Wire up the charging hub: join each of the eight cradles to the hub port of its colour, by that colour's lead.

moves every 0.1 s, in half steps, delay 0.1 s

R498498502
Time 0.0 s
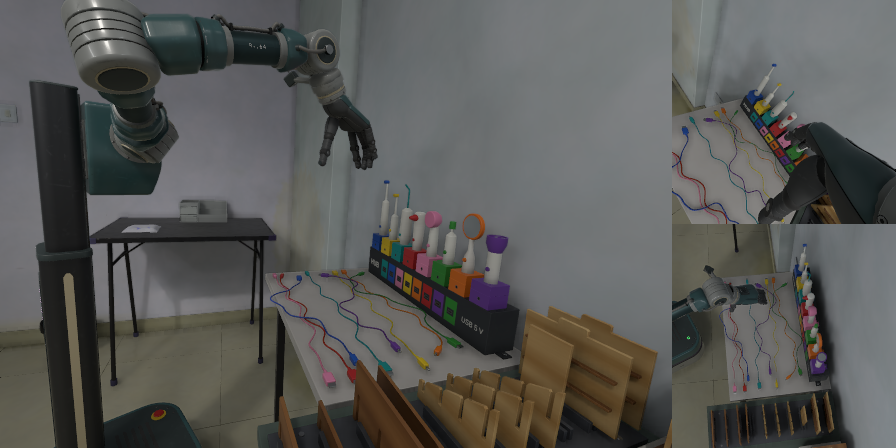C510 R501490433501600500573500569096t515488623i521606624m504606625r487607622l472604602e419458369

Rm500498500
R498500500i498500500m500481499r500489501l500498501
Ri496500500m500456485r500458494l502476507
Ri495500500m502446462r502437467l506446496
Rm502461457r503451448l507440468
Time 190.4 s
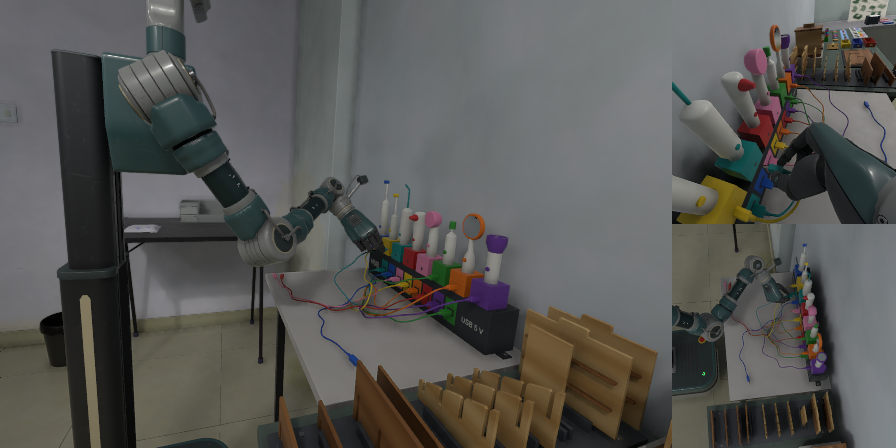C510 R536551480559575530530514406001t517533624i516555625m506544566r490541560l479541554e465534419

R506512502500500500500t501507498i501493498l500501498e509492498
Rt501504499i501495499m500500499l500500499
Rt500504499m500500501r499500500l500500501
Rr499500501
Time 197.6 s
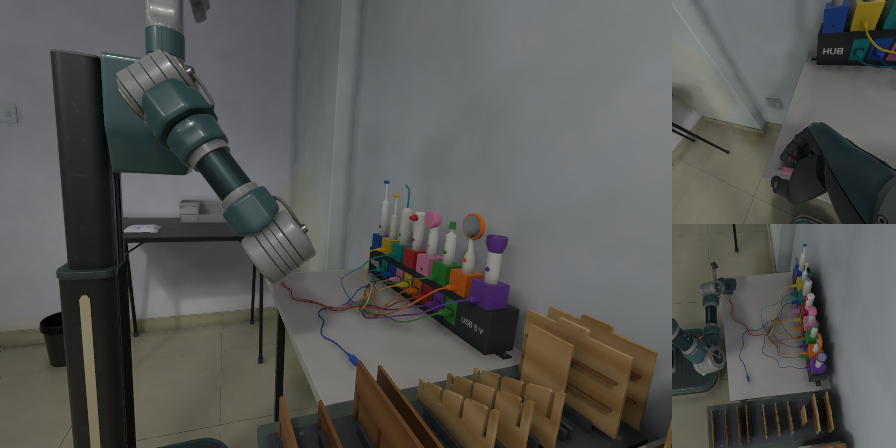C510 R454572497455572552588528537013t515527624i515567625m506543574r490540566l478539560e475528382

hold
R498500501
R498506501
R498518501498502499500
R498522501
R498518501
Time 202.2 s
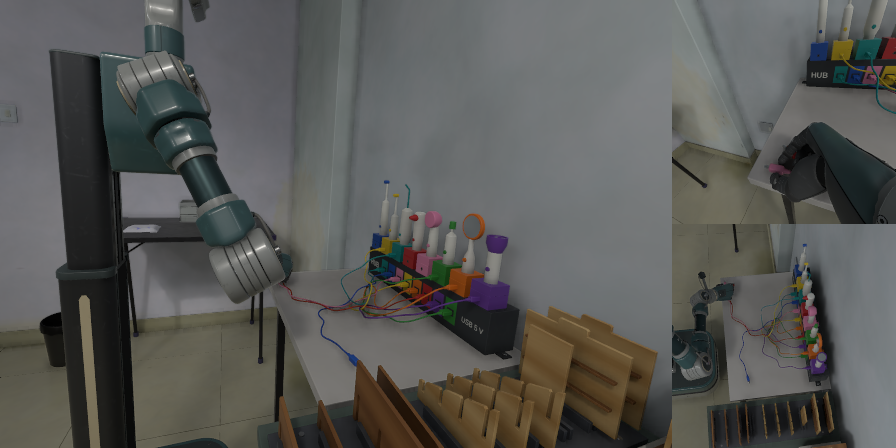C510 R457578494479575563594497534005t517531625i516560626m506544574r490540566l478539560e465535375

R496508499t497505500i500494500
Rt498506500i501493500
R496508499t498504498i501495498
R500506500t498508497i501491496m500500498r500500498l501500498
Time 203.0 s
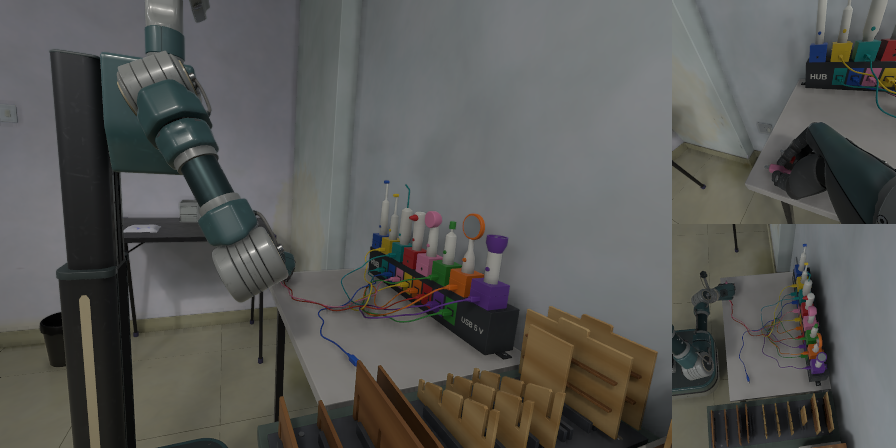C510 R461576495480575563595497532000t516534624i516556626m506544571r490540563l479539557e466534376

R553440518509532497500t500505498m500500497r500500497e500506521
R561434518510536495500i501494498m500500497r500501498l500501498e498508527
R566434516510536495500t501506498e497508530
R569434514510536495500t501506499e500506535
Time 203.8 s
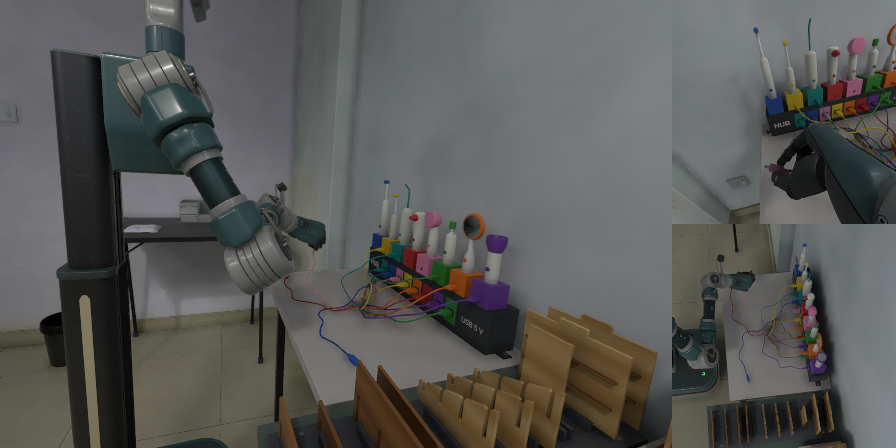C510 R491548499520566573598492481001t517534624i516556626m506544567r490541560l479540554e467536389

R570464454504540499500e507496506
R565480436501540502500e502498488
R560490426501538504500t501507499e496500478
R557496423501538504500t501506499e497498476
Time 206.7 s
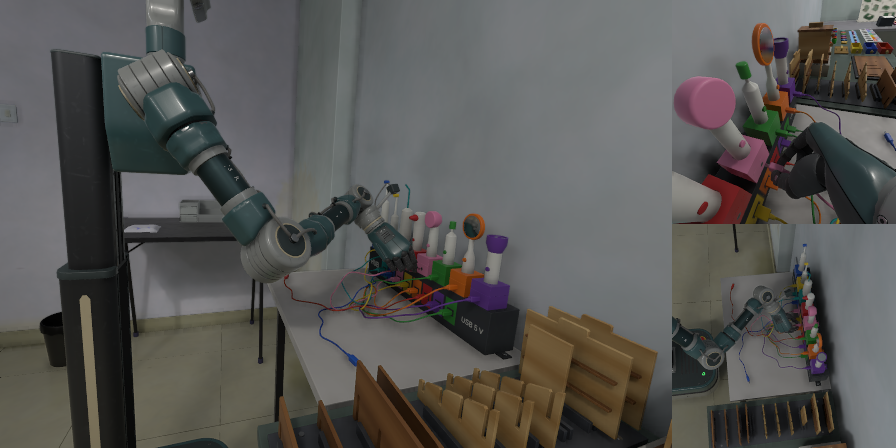C510 R551553450554577533537514408001t518534625i516556626m506544566r490541559l478541553e473531389

R507498506
hold
Ri501493498r500500499
Rt501508497i502491497m500500499r500501499
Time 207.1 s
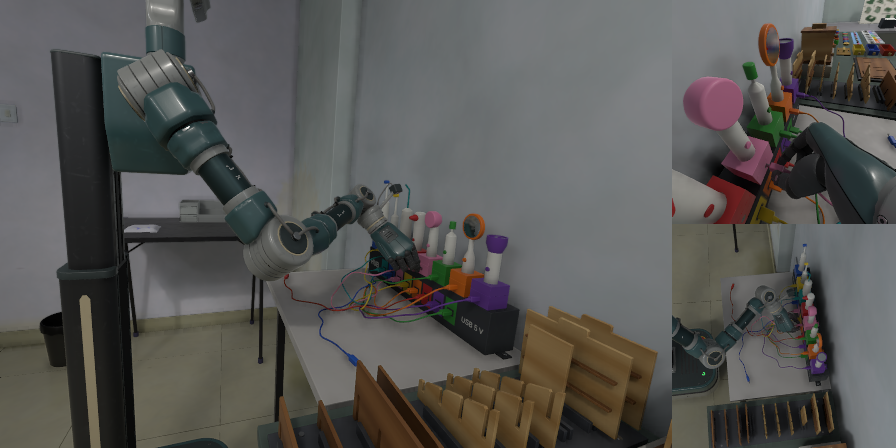C510 R553553450554578533537514408001t517534625i516557626m506544566r490541559l478541553e474531390

Rt501510497i502490497m500500498r500501498l501500499
Rt501511497i502488496r500501498l500500498
Rt501512496i502487495m500500498
Rt502516495i503483494
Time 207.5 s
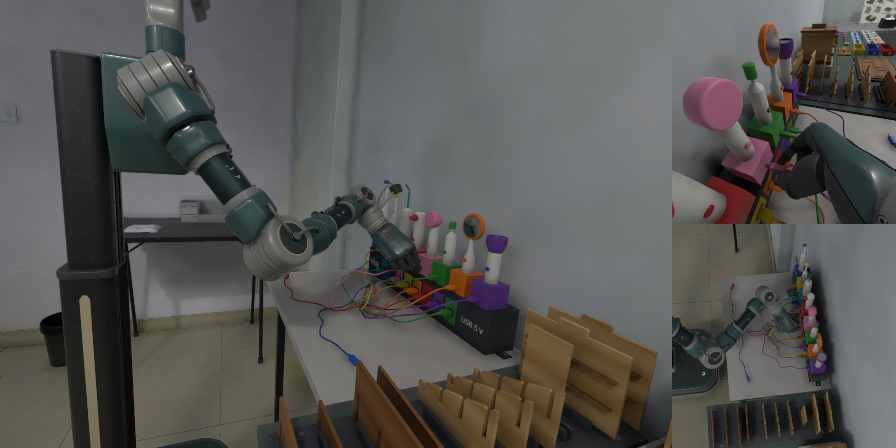C510 R553553450554578533537514408001t517535624i516556626m506545565r490542557l478541552e474531390

R503500505t503525490i505475488
R504500507501502498500t503528487i505471485
R506498508501502496500t503529487i505470485
R508500509501504496500t504529487i506471485r500501499l501501500
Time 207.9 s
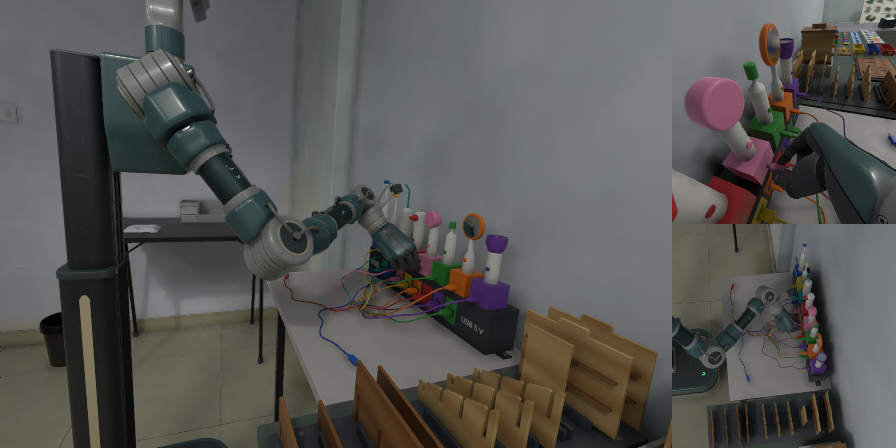C510 R553553451554577533537514408000t517536624i516556626m506545563r490543557l478541551e474531391

R509500511501504496500
R509500511501504496500
R511500514504506495500
R512502514504506495500
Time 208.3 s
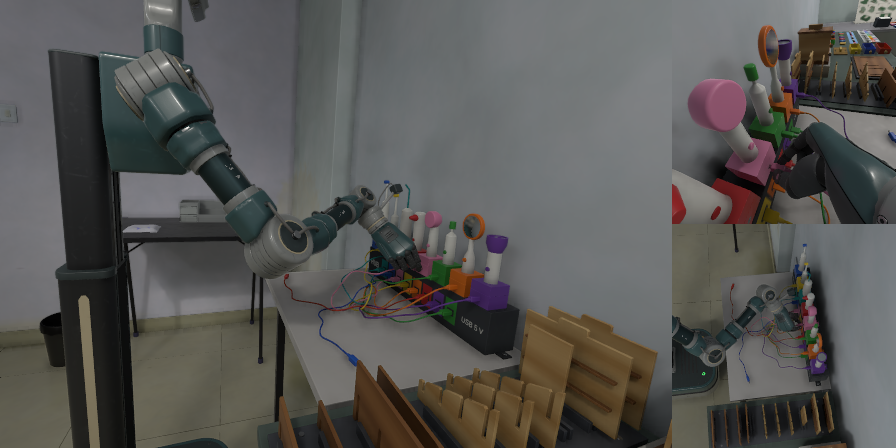C510 R554552451557576532534513407000t516537624i516556626m506545563r490543556l478542551e474531393

R512500516501506496500
R511498518501506496500e509492517
R515498519502506494500t506526488
R517498520502506494500t504526488i507468484
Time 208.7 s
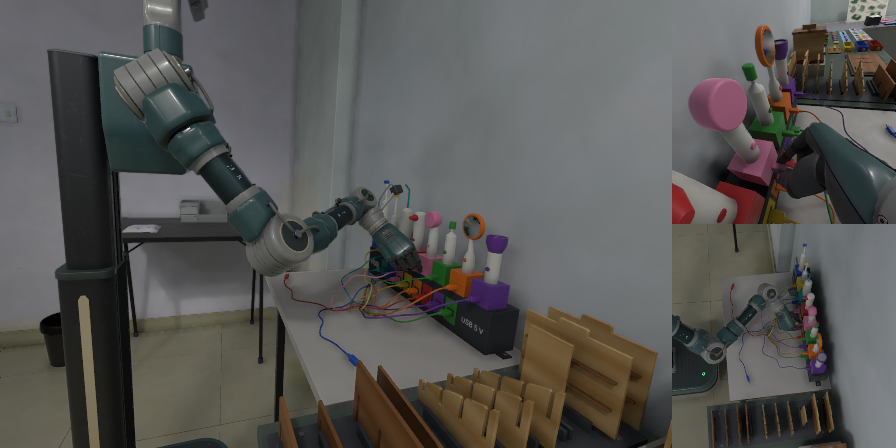C510 R555553452560575529529513405000t514538623i516558626m506545563r490543556l478542551e475530396

hold
hold
hold
R503500503t505519493i505474489
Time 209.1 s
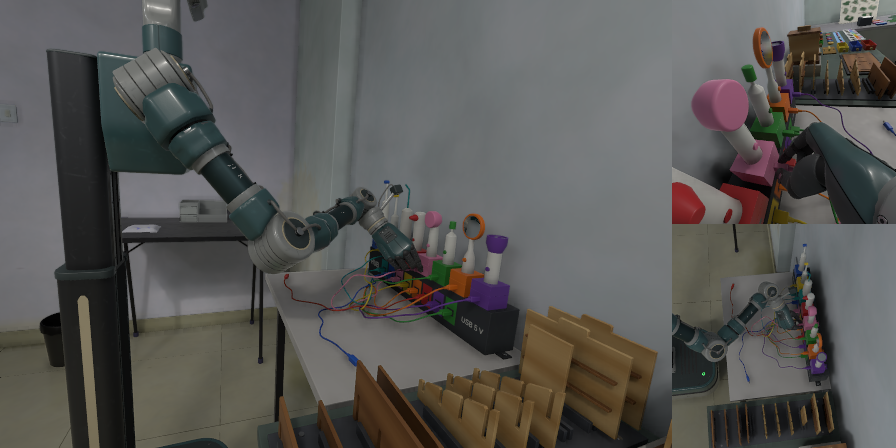C510 R555553453562574527526513404000t512540622i515559627m506545563r490543556l478542551e475530397

R494500492t502506498i502491497
R496500493t499500500i500501500
Rt499500499i500502500
Rt499499499i499502500
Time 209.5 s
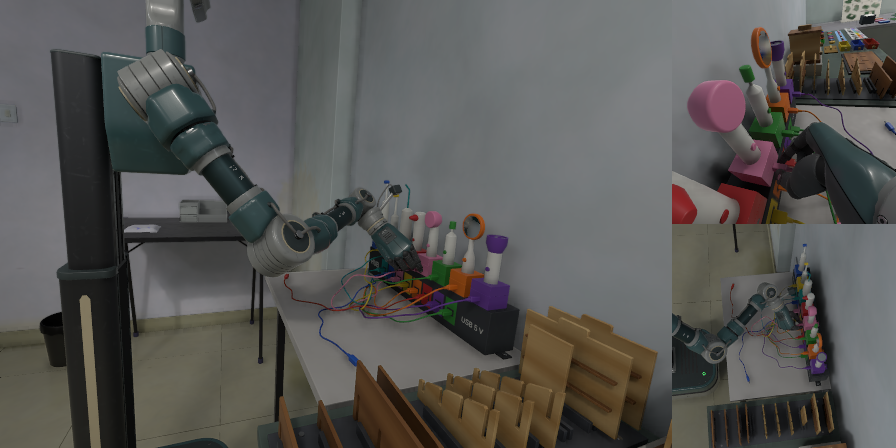C510 R555553453562573528527514405000t512538623i516561627m506545563r490543556l478542551e474531395

Rt500499500i499502500
R496500499t500495500i499506499m500500502r500499501l500499501
R494498498t502490501i500506499m500499505r500500503l500500503
R482486497t503489501i500504499m500499504r500499504l500499504
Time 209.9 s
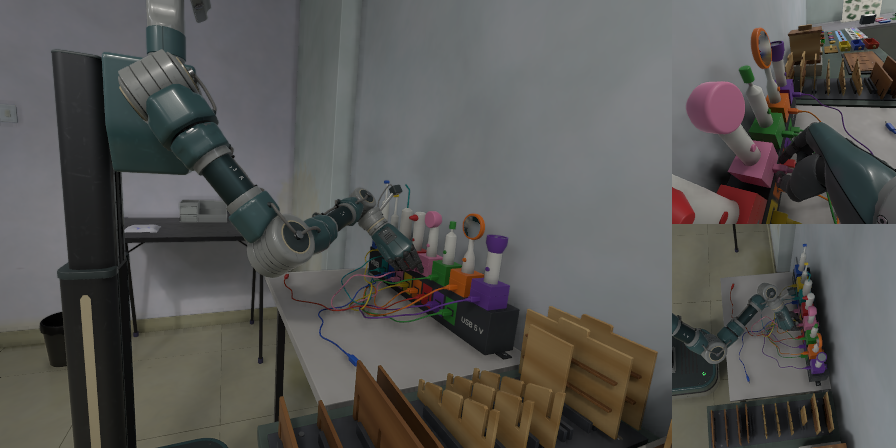C510 R555553452562573528527514405006t512533623i515564626m506544565r490543557l478542552e474531395

R468474495499496498500t503495501m500498505r500499503l500499503
R449464497496486493500t501500501m500498504r500498506l501498505
R431460500493478488500i500499500m500499504l501498503e487506452
R415466512492474485500r500498503l501499503e483506453
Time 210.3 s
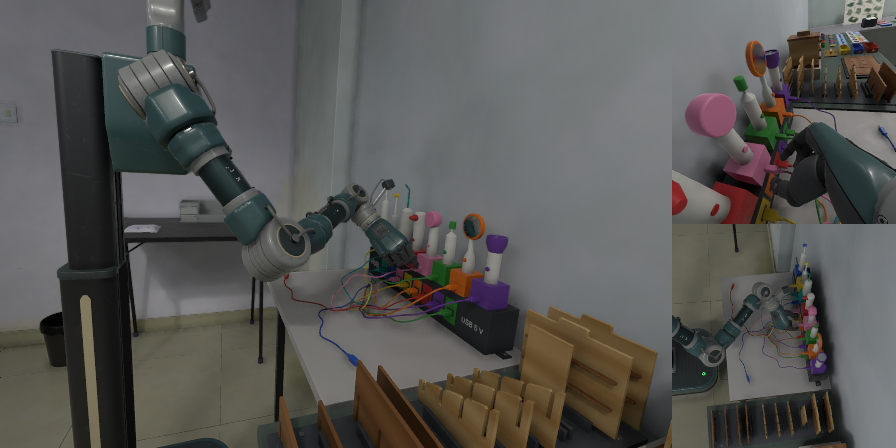C510 R549548451563572530532512406013t515526624i515567625m507542570r490542562l478540556e472532390

R405478526492470485500r500500502e478510462
R399494536492468485500m500501501r500500501l500500501e473514471
R401506543494470486500m500501501r500500501l500500501e474514482
R406512549495470488500m500501501e476514491
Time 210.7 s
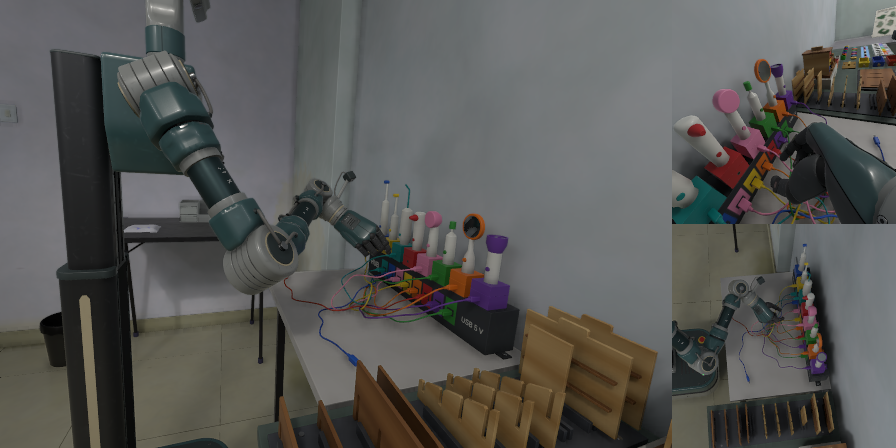C510 R526543457563566541554500416012t515527625i515567625m507542572r490541566l479539559e466535381

R407516551495468490500m500501501e476514495
R407518551496468493500m500501501e478512497
R407518551495470494500e480512502
R409518552497470497500e481512507
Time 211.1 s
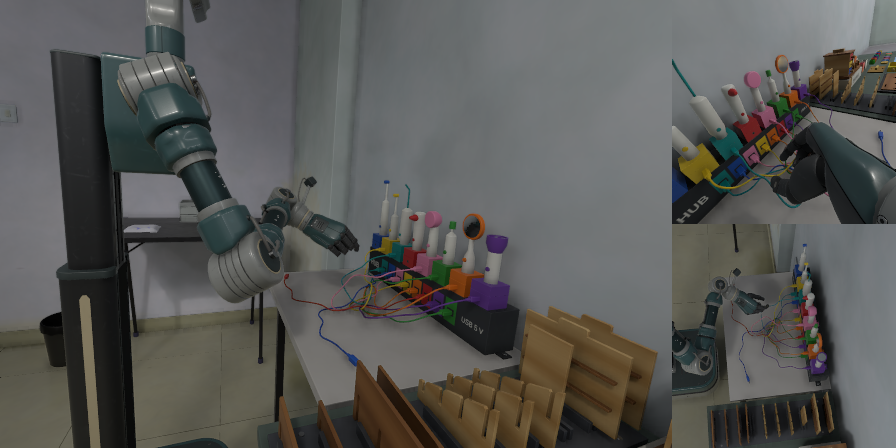C510 R506547468556564552572493431012t515527625i515566625m507543574r490540566l479539560e461538381

R409518552496468501500e483512509
R410516550495468503500e483510514
R409516552495470503500e484510518
R412524551494470505500e485510521
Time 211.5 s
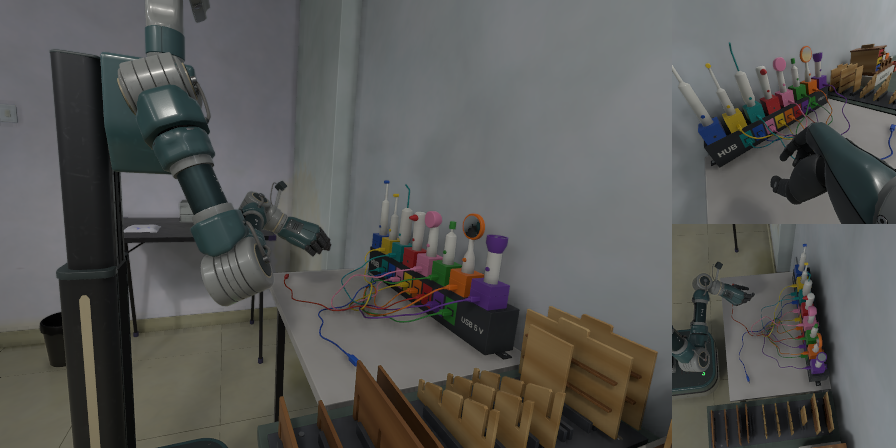C510 R487550479543566561586491449013t515527625i515566625m507543574r490540566l479539560e457541385

R415532552493468508500e485510521
R425548546491468510500e489508516
R437562542491470510500e493504508
R460570530491474508500e501500498
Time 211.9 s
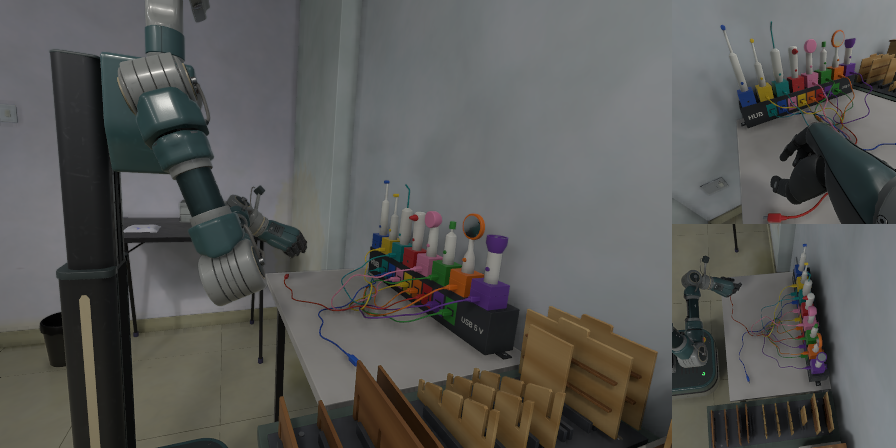C510 R469559490525572565595494471013t515527625i515566625m507543574r490540566l479539560e454543388

R480568517494478507500e507496490
R493554508494486505500
R499534502
R498516501
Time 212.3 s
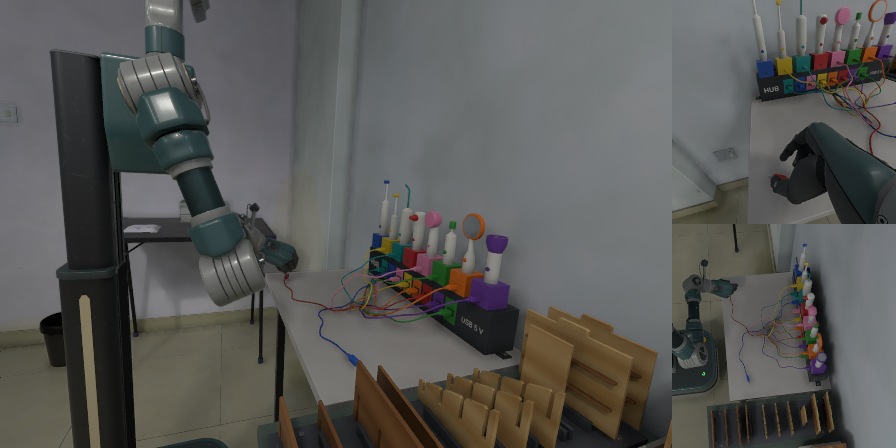C510 R465572494514575565599497483012t515527625i515566625m507543574r490540566l479539560e455542387

hold
hold
hold
R500502500500498500500
R500506500502494501500
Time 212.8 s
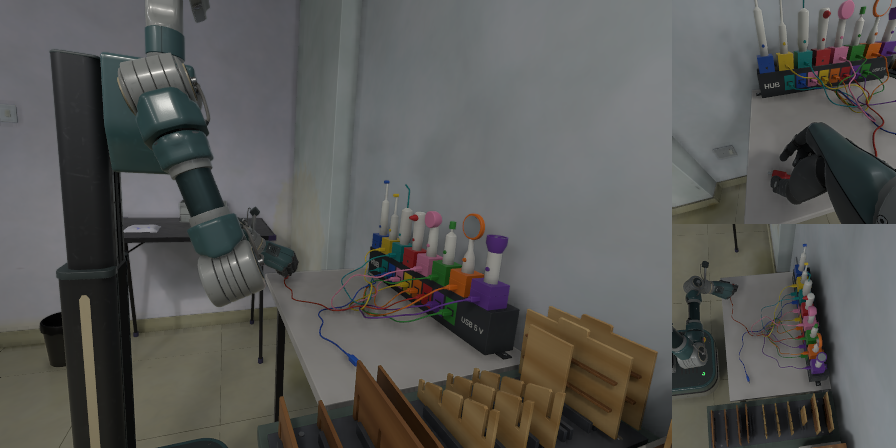C510 R465574494513576564599497484012t515527625i515566625m507543574r490540566l479539560e455542387

R499510498502494501500
R498510499
R498512501
R498512501
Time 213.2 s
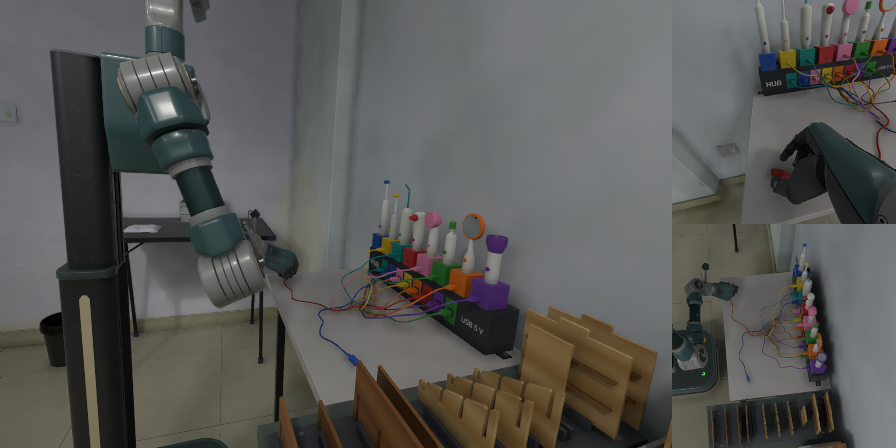C510 R465575493511575565599497487012t515527625i515566625m507543574r490540566l479539560e455542385

R498510501
R498510499
R498510501
R498508501
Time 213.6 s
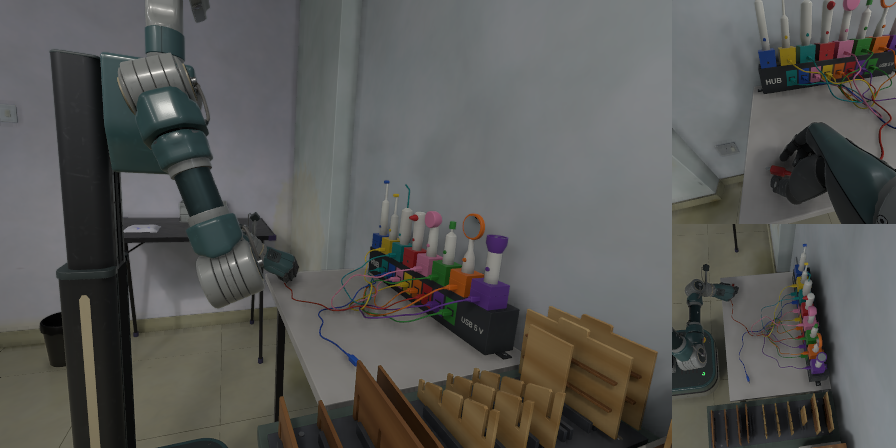C510 R465578493511575565599497487012t515527625i515566625m507543574r490540566l479539560e455542385

R498500501
hold
hold
hold
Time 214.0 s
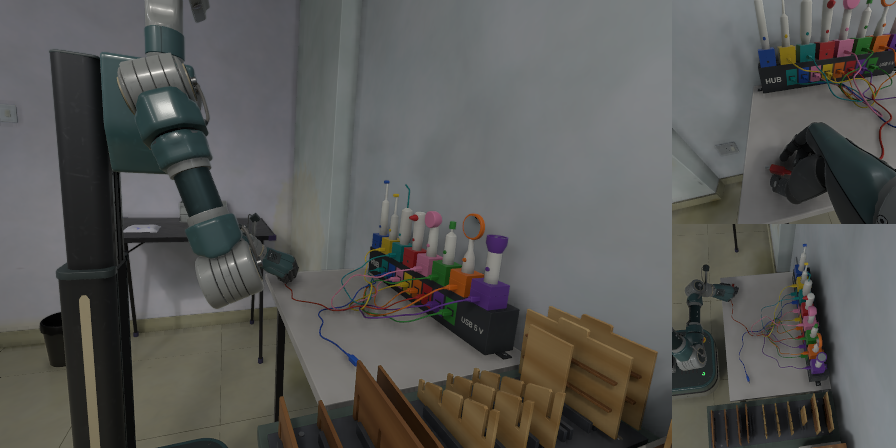C510 R465578493511575565599498487012t516528625i515566625m507543574r490540566l479539560e454542385

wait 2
R498504499498500499500t499504500i500496500
R497508497t499505500i500495500
Rt499506500i500495500
Rt498506499i501494500
Rt498506499i501494500
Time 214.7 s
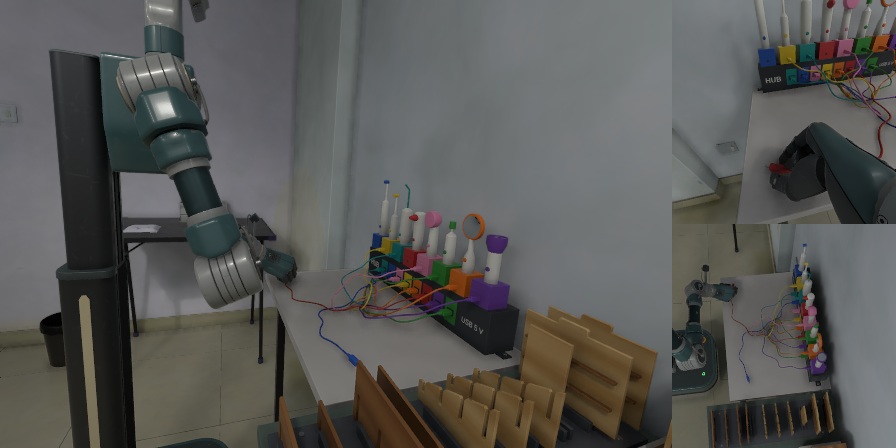C510 R465578493511575565599497487006t517532625i515562626m507544574r490540566l479539560e454542385

Rt498505500i501494500
Rt497502500i500493500
Rt498503498i500495498
Rt498507497i501491496m500500498r500500498l500500498
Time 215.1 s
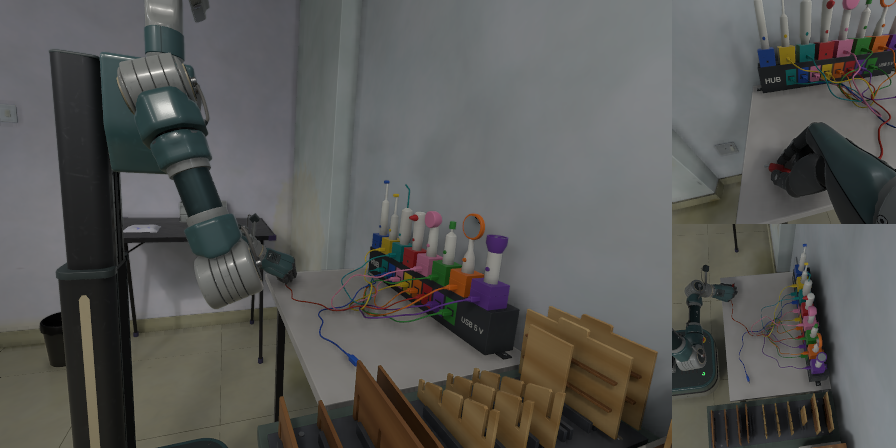C510 R465578493511575565599497487001t517534625i516557627m507544574r490540566l479539560e454542385

R498506501t499512496i502489495m500500497r500500497l501500497
R507494504m500500497r500500497
R522478509498502499500m500500497r500500497l501501497
R537458515503512497500t500510497i502491497m500500497r500500497
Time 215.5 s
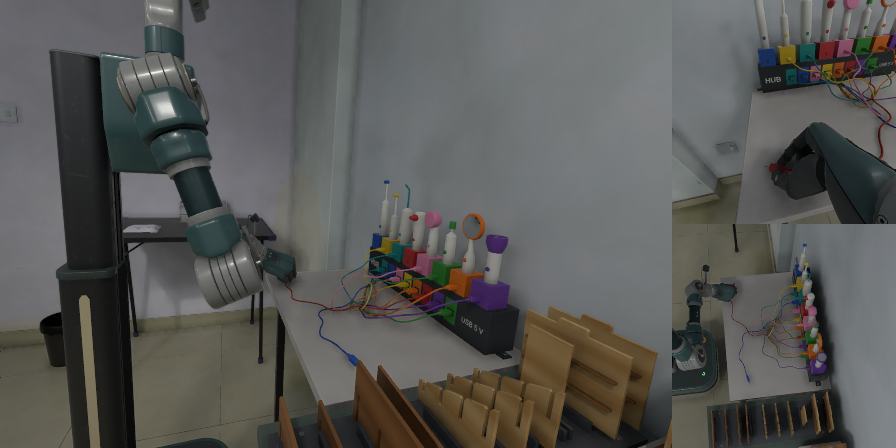C510 R466578493511576565599497487000t516535624i516556625m507544571r490540563l479539557e455542385

R547444518506520493500t500506498i501494498m500500497r500500497l500500498e510498530
R554434521509526492500t500505499i500495499m500500497r500500497l500500498e511498541
R560428522509530490500r500501498l500501499e509498547
R565426520509532490500e509498553
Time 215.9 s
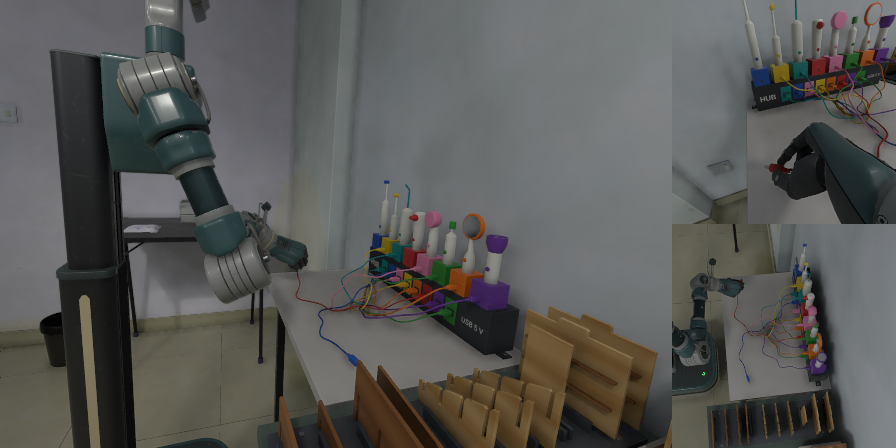C510 R478565497524572566596494471001t516535624i516557626m507544567r490540559l479540554e457542394

R566428516507532492500e511494553
R570428511506532493500e515490553
R570430502506532495500e517486549
R571440486505532497500e519486535
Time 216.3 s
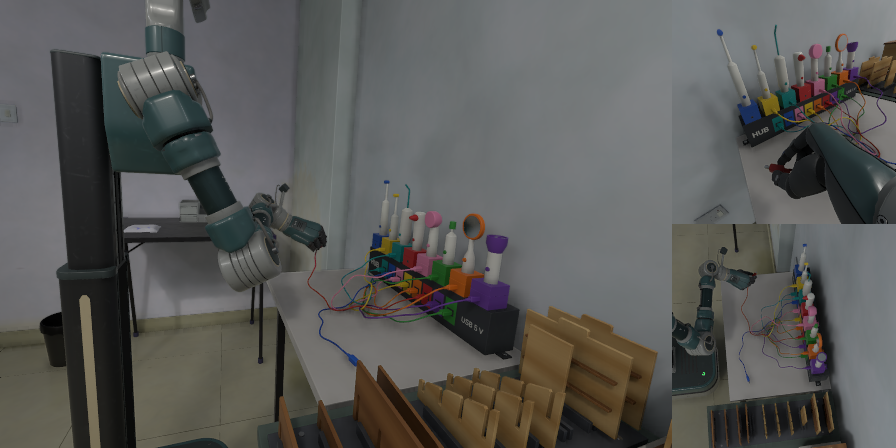C510 R492551499541567562587492452001t516535625i516557626m507544566r490541559l479541554e459540402

R571450467502532501500e520486518
R563470444503532503500e514492494
R558488426503532505500e508498475
R560498420504532507500e507500471
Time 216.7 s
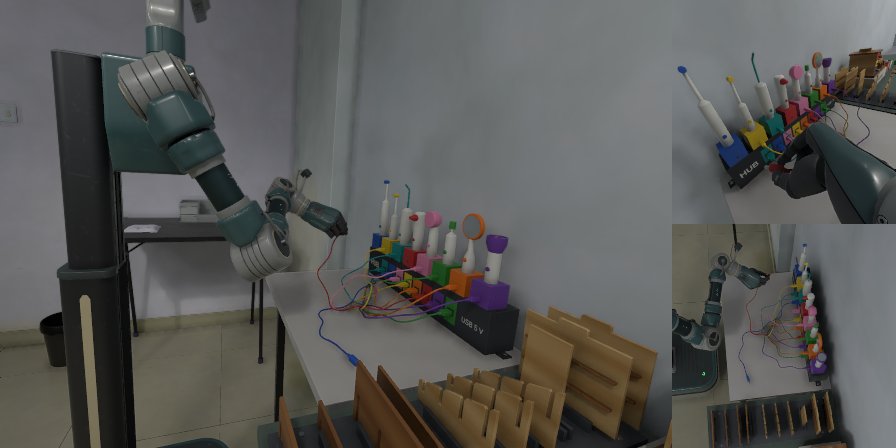C510 R509540490555566551571495430001t516535625i516557626m507544566r490541559l479541554e463538404

R563500423503532509500e509498476
R568500428505532512500e513494483
R573502436504532514500t501505498r499501501e515490492
R576514448506532516500e513490504
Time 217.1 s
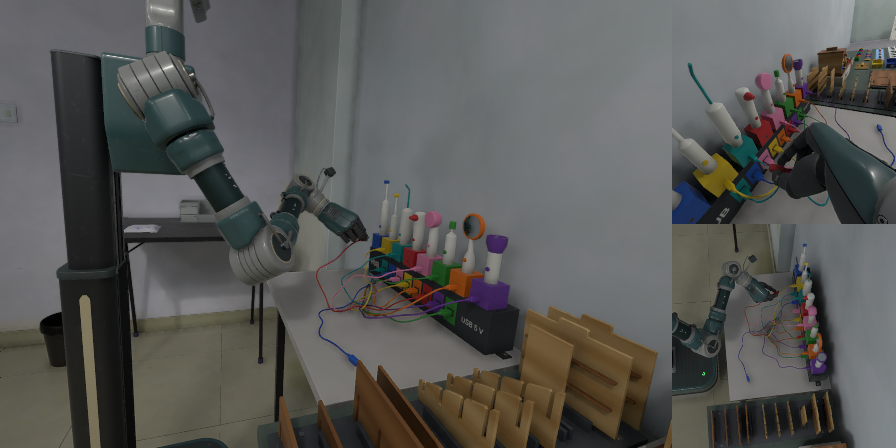C510 R522540475560568541555501417001t516535625i516557626m507544566r490541559l479541554e465537400

R577530460506530514500t501506498e512490514
R565540480507526512500i501494498e511492524
R550542494507522512500t501507498i501493497r500500499
R530534503504514507500t501508498i502492497m500501499r500501498l500500499
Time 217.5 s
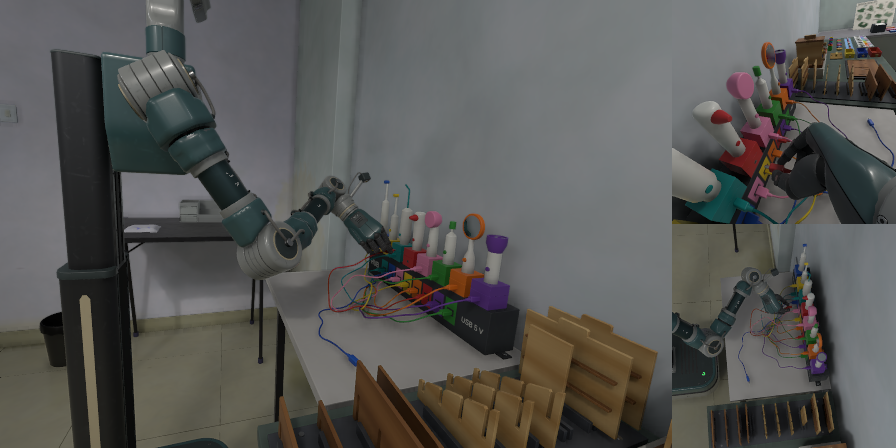C510 R540548465560574531533512406001t517535624i516557626m507544566r490542560l479541554e468535405

R515524505t501509498i502491497m500501498l500501498
R506510502t500508498i501492498m500501497r500501498
Rt500505499i500495499m500500499
Ri500495498m500499501r500499500l501499501
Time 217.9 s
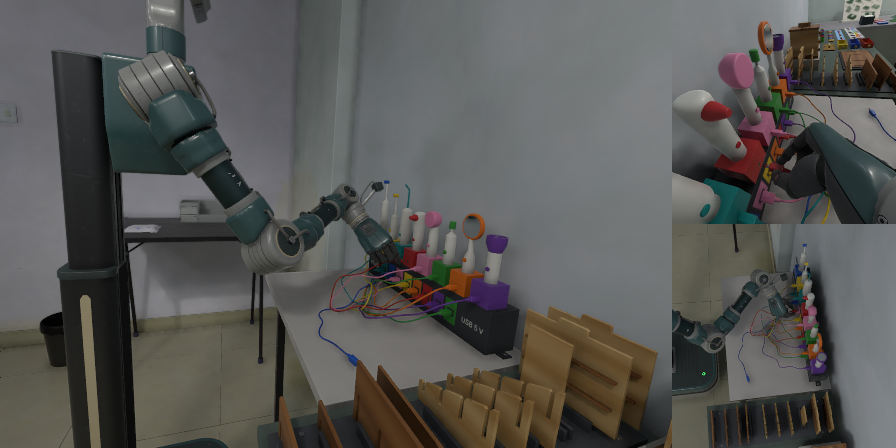C510 R543552466559575529529514405001t517535624i516557626m507545564r490543558l478542552e468535406

Rr500499501
Rm500500502
hold
R499500502500496500500
